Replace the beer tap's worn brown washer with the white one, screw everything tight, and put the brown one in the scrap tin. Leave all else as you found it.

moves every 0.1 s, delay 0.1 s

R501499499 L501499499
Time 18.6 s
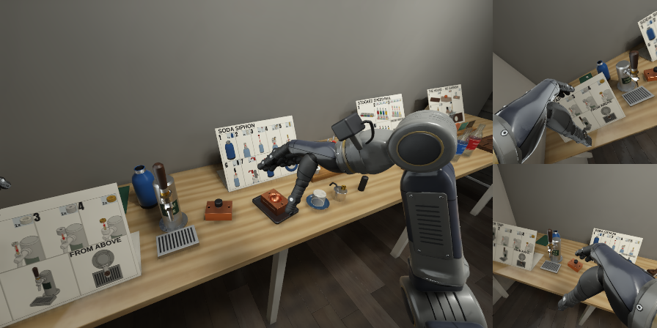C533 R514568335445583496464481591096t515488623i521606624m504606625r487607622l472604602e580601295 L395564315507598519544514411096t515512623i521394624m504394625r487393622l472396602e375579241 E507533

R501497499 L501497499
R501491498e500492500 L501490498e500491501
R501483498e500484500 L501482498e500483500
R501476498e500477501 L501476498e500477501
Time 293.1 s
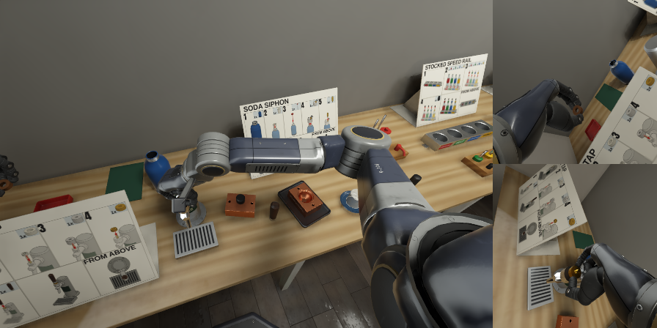C549 R456627327500600500408500539012t518529606i518565607m506545563r490542556l478541551e559582329 L379588313479594527489525404014t515469625i523440625m506440625r490457556l478458551e387607228 E483549

R502500500500549500500e464507501
R502500501500551500500
R502500501500553500500
R502500500500553499500e446507491
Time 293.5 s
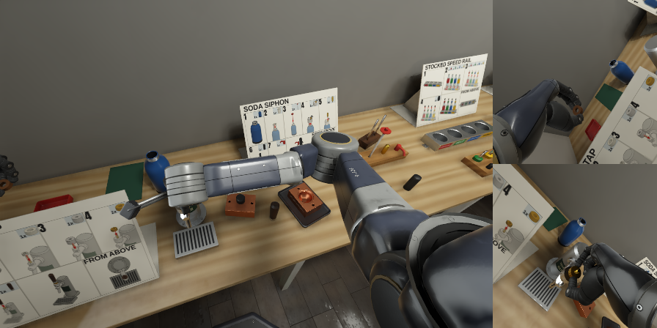C549 R456627327499600500467500594012t518528606i518565607m506545563r490542556l478541551e539587328 L379588314479594527489525404014t515469625i523440625m506440625r490457556l478458551e387607229 E483549

R502500500500545499500
R502500500500535499500t500507497i501494498r500501500l500501500e466499492
R502500501500522499500t500503499i500498499e479493497
Rt500499500i500501500r500499500l500499500
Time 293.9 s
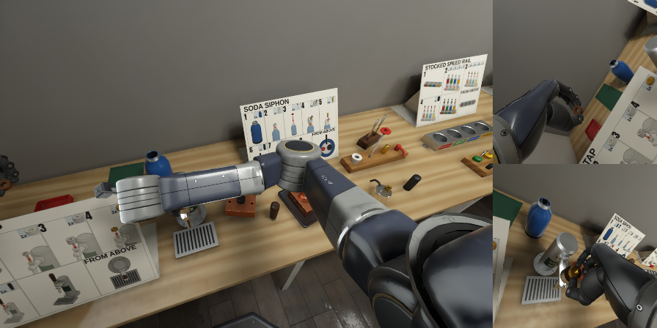C549 R456628326499600500516500599012t517528606i518565607m506545563r490542556l478542551e527588325 L379589314479594527489525404014t515469625i523440625m506440625r490457556l478458551e387607229 E483549

Rt501498500i500502500r500499500l500499500e497494501
Rt500496500i499504500
Rt500496501i499504500
Rt500497500
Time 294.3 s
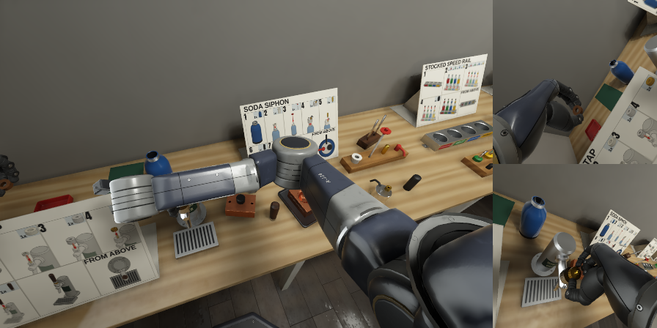C549 R456628327500600500520500598018t517524607i517569607m506545563r490541556l478541551e524585325 L379588314479594527489525404014t515469625i523440625m506440625r490457556l478458551e387607229 E483549

R501499499500499500500t500498499
R501499499500489500500t500499499
R501499499500476500500i500501500m500499504r500499502l501499502
R502500500499463500500m500500506r500499506l501499505e536492511
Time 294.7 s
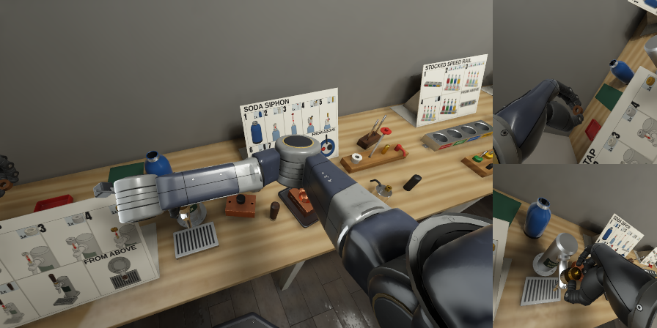C549 R456628327500600500502500600020t517522606i517570607m506544564r490541557l478541551e529585327 L379589313479594527489525404014t515469625i523440625m506440625r490457556l478458551e387607228 E483549

R502500501499453500500m500500506r500499505l501499504
R501500501500448500500m500500506e552491508
R500499500500448500500m500499505r500500502l500500502
R500499499500451500500m500499504r500500502e543491501
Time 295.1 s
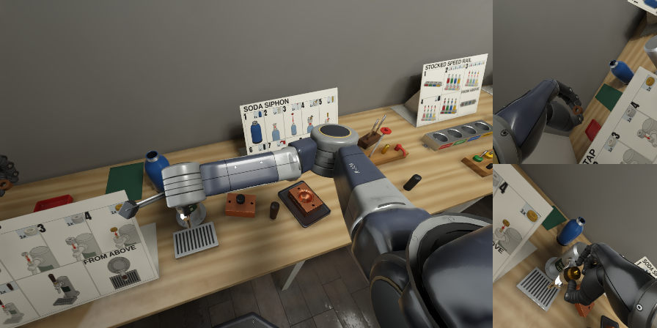C549 R456628327501600500442500581021t517522606i517571607m506544571r490540562l478540555e544581330 L379588313479594527489525404014t515469625i523440625m506440625r490457556l478458551e387607228 E483549

R500499499499454501500m500500502r500500502e533485500
R500499499499457501500r500500502l500500502e524482501
R500499500499460501500r500500502
R500499500499462501500r500500502
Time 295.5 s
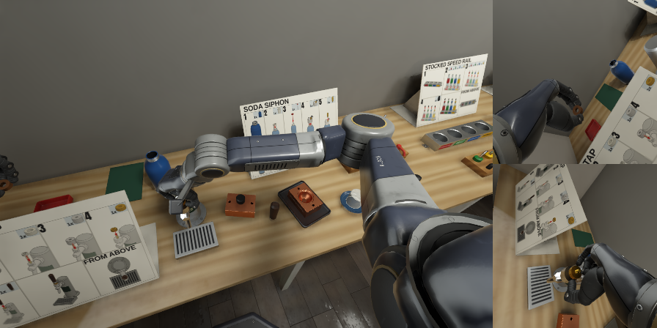C549 R456628327501600500402501520020t517522606i517571607m506544574r490540565l478539558e559574331 L379588313479594527489525404014t515469625i523440625m506440625r490457556l478458551e387607228 E483549

R500498500499462501500l501500501
R500499499499461501500
R500499498500458501500
R500499498500454500500e468507501
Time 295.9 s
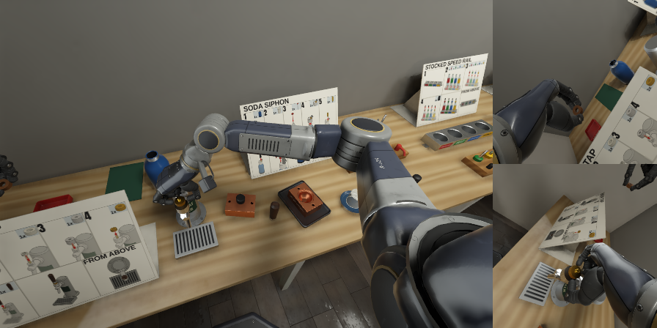C549 R455627327500600500408500461020t517522606i517571607m506544574r490540566l479539559e555579330 L379588313479594527489525404014t515469625i523440625m506440625r490457556l478458551e387607228 E483549

R500500498500450500500
R500500498500447500500e450494500
R500500498500449500500t500505500i500496500
R500498498500457500500t500508501i500495501
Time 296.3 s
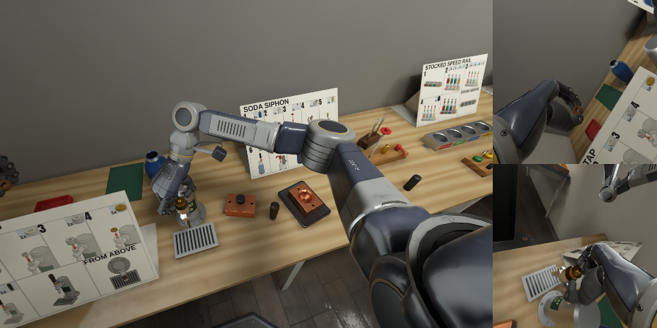C549 R455628326500600500460500408019t517523606i517570607m506544574r490540566l479539559e535578330 L379589313479594527489525404014t515469625i523440625m506440625r490457556l478458551e387607228 E483549

R502499498500467500500t500503500i500498500r500500499
R503499499501482500500t500498500i500497500r500500501
R502499499501494500500t500496499i501495500e492495499
hold
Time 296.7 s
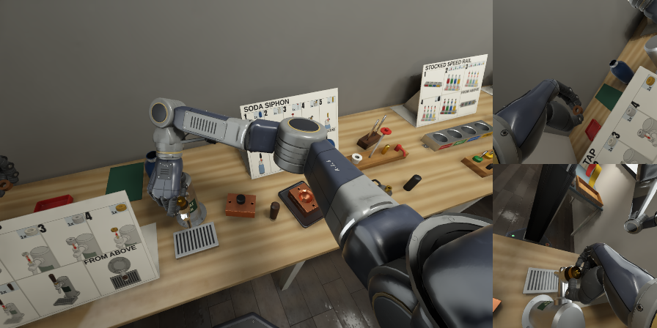C549 R455628326499600500490500401015t517525606i517566608m506544574r490540566l479539559e526575328 L379589313479594527489525404014t515469625i523440625m506440625r490457556l478458551e387607228 E483549

R501500500501502500500t500499500i500499500
R501500501501514500500t500504499i500497498m500500499r500500499
R502500501500528500500t500508498i501494497m500500497r500500497l500500497e527506506
R502500501500540500500t501510497i502492496m500500497
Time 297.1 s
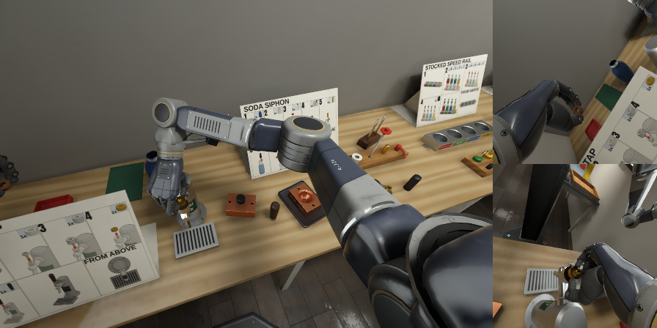C549 R455628326500600500476500403013t517526606i518564607m506544573r490540566l479539559e528576329 L379588313479594527489525404014t515469625i523440625m506440625r490457556l478458551e387607228 E483549

R502500502500549500500t501507498m500500497r500500497e550510503
R503500501500553501500t501508498i501490496m500500497r500500497l501501498
R503500501500552501500m500500497r500500497l501501498e545500499
R502500500500548500500m500500497r500500497l501501498
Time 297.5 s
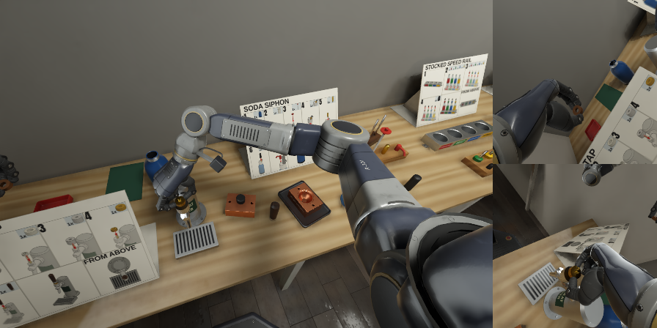C549 R455628327500600500418500443011t517528606i518565608m506544569r490540562l479540556e548579331 L379588313479594527489525404014t515469625i523440625m506440625r490457556l478458551e387607228 E483549

R502500500500543500500m500500497r500500497l500500498
R502500500500540501500
R502500500501539501500m500500497r500501497l500500498e508493500 Lt500489497i499505498m500504498
R502500500500538500500
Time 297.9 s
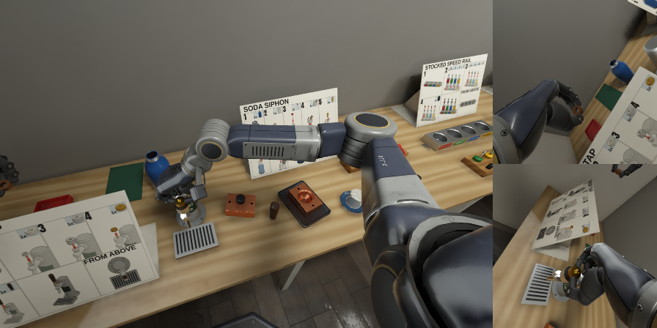C549 R455628327500600500401500510011t518528606i518565608m506544565r490540559l479540553e559574331 L379589313479594527489525404014t515469625i523440625m506440625r490457556l478458551e387607228 E483549

R502500500500539500500
R502500500500541501500m500501498r500501499l500501499
R502500500500543501500e475506502
R502500500500548500500
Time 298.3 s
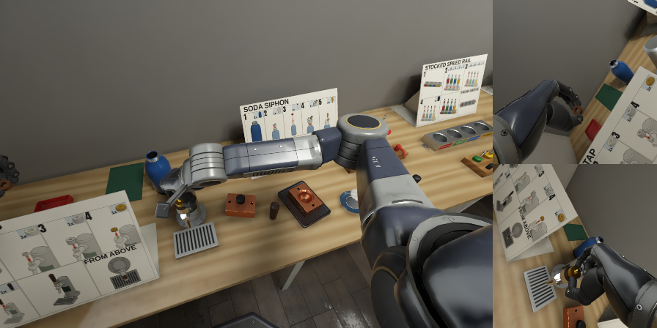C549 R456628327500600500424500565012t518528606i518564608m506545563r490541557l478541551e553576331 L379589313479594527489525404014t514469624i523440625m507440625r490457556l478458551e387607228 E483549

R502500500500552500500r499501499e452506499
R501500500501553500500
R501500500501550500500
R501500499500542500500e457508489
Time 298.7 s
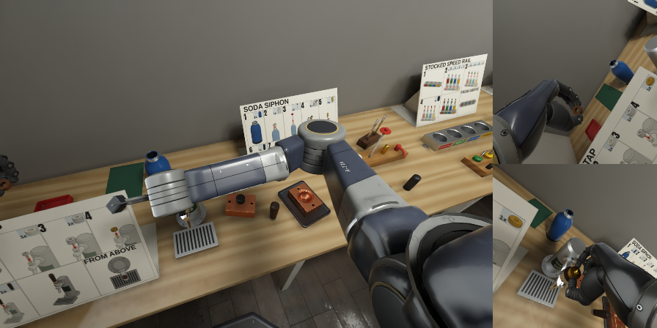C549 R456628327499600500490500600012t517528607i518564608m506545562r490542556l478542551e532580329 L379588314479594527489525404014t514469624i523440625m507440625r490457556l478458551e387607229 E483549

R501500500500532499500t500505497i501494497e469497493
R501500500500517499500t500501499i500498499e483493497
Rt500499500i500501500e494492500
R502500501499501500500t501497500i500502500 Lt502489497
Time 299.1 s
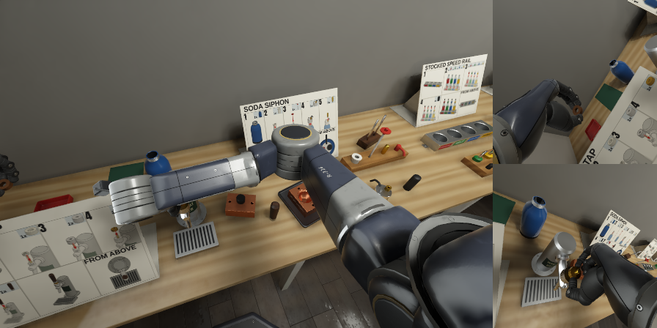C549 R456628326500600501520499598012t517528607i517565608m506545562r490542556l478542551e524579327 L379589314479594527489525404014t514469624i523440625m507440625r490457556l478458551e387607229 E483549

R502500501499501500500t500496501i499503500
Rt500494501i499506500m500500501r500500501l500500501
R501500499500497500500t499495500m500499506r500500503
R501500499500485500500t500497499m500500507r500499503l501498505
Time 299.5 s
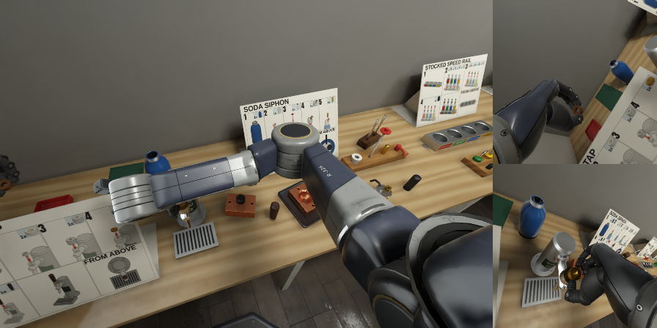C549 R456628327500600501519500598022t517521607i517571608m506544564r490542557l478542552e524578327 L379589313479594527489525404014t515469624i523440625m507440625r490457556l478458551e387607228 E483549

R501499500500471500500t500501499m500500506r500498507l500499503e526492509
R501499500499458500500m500500506l501497504
R501499500499451500500l501498503e547489509
R501499500500448500500t500501500r500500502l501499503
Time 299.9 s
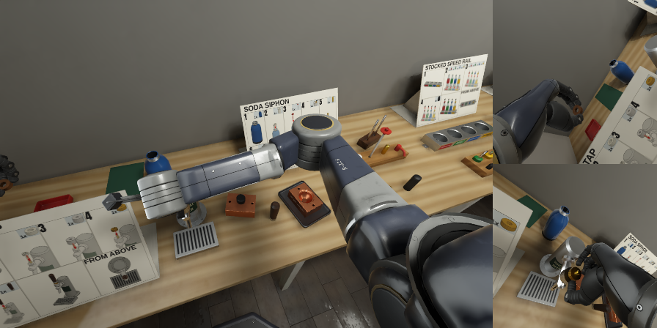C549 R456628327500600500463500593021t517522606i517571608m506544573r490540564l479538557e540574331 L379588313479594527489525404014t515469624i523440625m507440625r490457556l478458551e387607228 E483549

R501500499500448500500m500500502r500500502e548490502
R500500499499452501500
R500499499499456501500l500500501
R500499500499460501500e520490499
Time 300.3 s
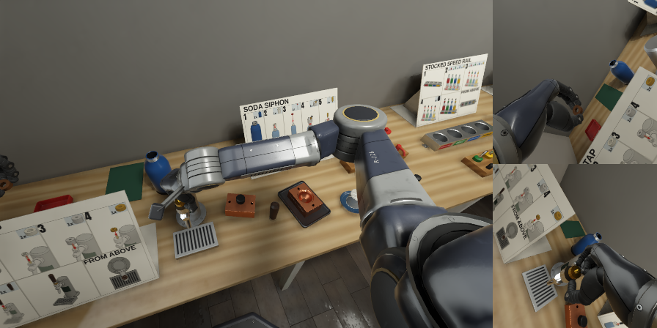C549 R456628327501600500414501552021t517522607i517571608m506544574r490540566l479539559e553571332 L379588313479594527489525404014t515469624i523440625m507440625r490457556l478458551e387607228 E483549

R500499500500463501500
R499498500500464501500
R499498499499463501500
R500499498499462501500
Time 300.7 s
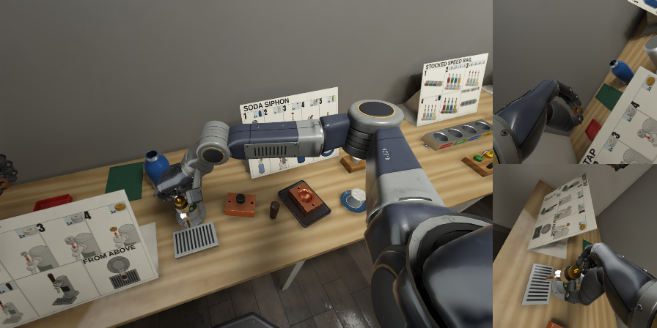C549 R455627327501600500400501491021t517522607i517571608m506544575r490540566l479539559e559571331 L379588313479594527489525404014t515469624i523440625m507440625r490457556l478458551e386606228 E483549

R500500498500461500500
R500500499500456500500
R500500498500451500500
R500499498500448500500
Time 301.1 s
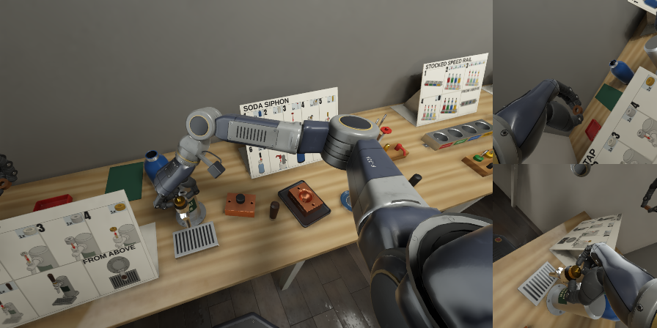C549 R455627327500600500427500432021t517522607i517571608m506544575r490540566l479539559e547577331 L379588313479594527489525404014t515469624i523440625m507440625r490457556l478458551e386606228 E483549

R501499498500448500500t501504500i501495500e446491497
R501499498500456500500t501510500
R501499498500466500500t501510500i501494500
R502500498501480500500i500494500
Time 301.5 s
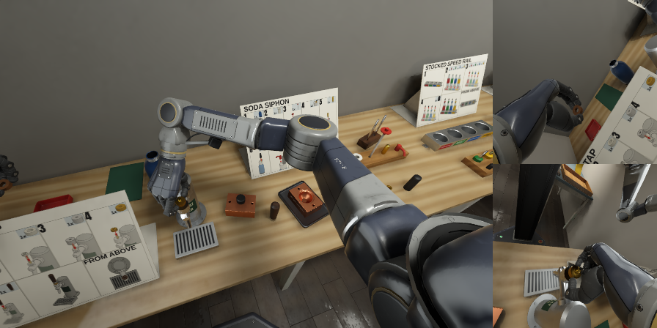C549 R455628326500600499484499401012t518528607i518567608m506544575r490540566l479539559e528575329 L379588313479594527489525404014t515469624i523440625m507440625r490457556l478458551e387607228 E483549

Rt499495499i500499499
R502500499501499499500t499499498i501496498m500500498r500501499l500501499
Rt499504497i501493496m500500497r500500497l501501498
R501499500t500508497i501491496m500500497l501501497
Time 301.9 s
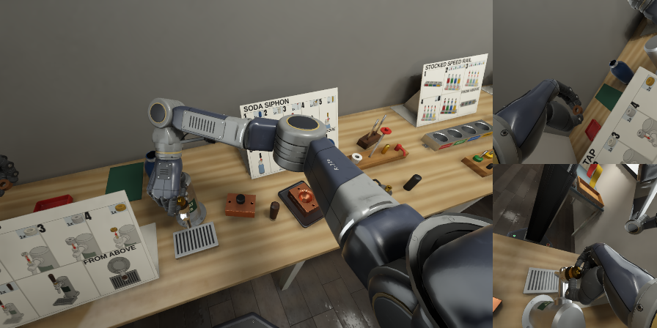C549 R455628326500600500490500400013t517526606i518565608m506544573r490540565l478539559e526575328 L379588313479594527489525404014t515469624i523440625m507440625r490457556l478458551e387607228 E483549

Rm500500497r500500497
Rt501509497i502490496m500500497r500500497l500500498
Rm500500497r500500497l500500498
R501499500500507500500m500500497r500500497l500500498
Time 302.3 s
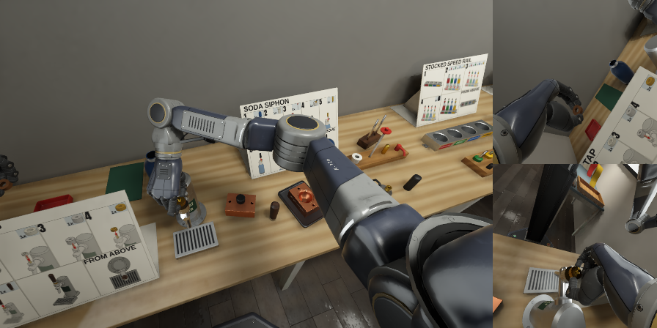C549 R455628326500600500490500401012t517528606i518565608m506544569r490540561l479540555e525575329 L379588313479594527489525404014t515469624i523440625m507440625r490457556l478458551e387607228 E483549

R501500500500519500500i502489495m500500497r500501497l501501498e520502504
R502500500501532501500
R502500501501544501500m500500497r500501498l500501498
R502500501500551500500e549507503
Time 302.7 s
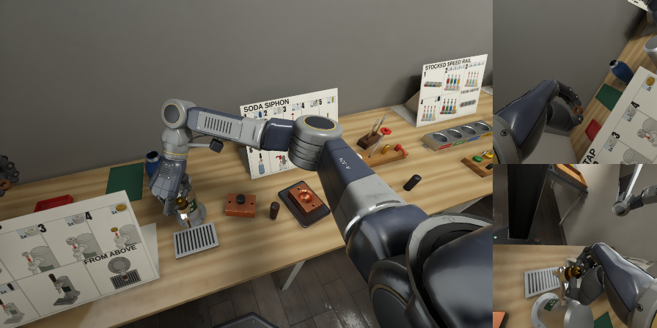C549 R455628326500600501456501410011t517528607i518565608m506544566r490541559l479541553e534576330 L379589313479594527489525404014t515469624i523440625m507440625r490457556l478458551e387607228 E483549

R502500501500553500500
R502500501500550501500m500501498r500501498l500501499e541496499 Lt503489497i499505499m499505498
R502500501500544501500
R502500501500540501500e518481501
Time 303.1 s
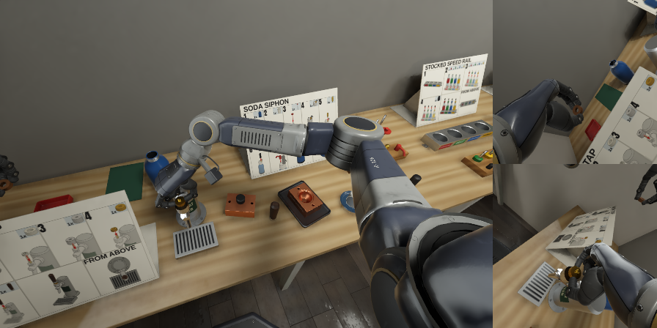C549 R455628327500600500406500465012t518528607i518565608m506545563r490541557l478542551e554577331 L379588313479594527489525404014t516469624i524439625m506440625r490457556l478458551e387607228 E483549

R502500501500538500500r499502499e511484501
R502500500500537500500 Lt500489497
R502500500500537500500
R502500500500539500500
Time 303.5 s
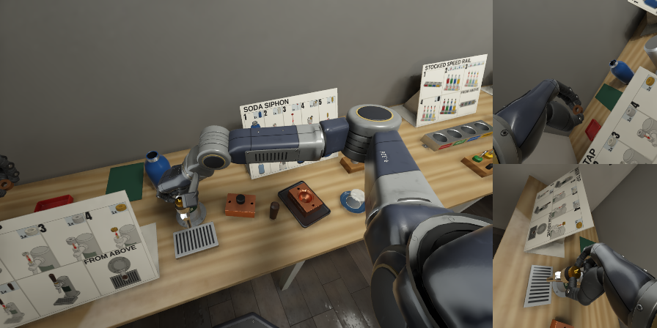C549 R456628327500600500402500520012t518528607i518565608m506545563r490543556l478542551e559571331 L379589314479594527489525404014t516469624i523439625m506440625r490457556l478458551e387607228 E483549

R502500500500541500500
R502500500500544500500
R502500500500549500500
R502500500501552500500e451509498
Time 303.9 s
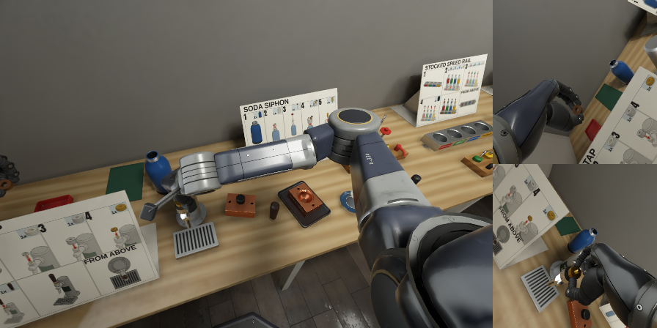C549 R456628327500600499441501581012t518528607i518564608m506545563r489543556l478542551e547575332 L379589313479594527489525404014t516469624i523439625m506440625r490457556l478458551e387607228 E483549

R502500500501553500500
R502499500500549500500e452509491 Lt499490497i499506498
R502500500500541500500
R502500500500529499500t500505498i500494498e472497493
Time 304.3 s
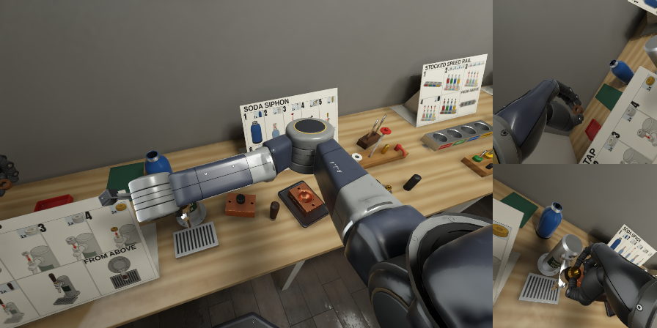C549 R457628327499600500508500600012t517528607i518564608m506545563r489543556l478542551e528578329 L379588314479594527489525404014t515469624i523439625m506440625r490457556l478458551e387607229 E483549

R502499500500514499500t500501500i500499500
R502500501500504500500t500499500i500501500e494491500
R502500501t500497500i500503500
R502500500499501500500t500496500i500504499
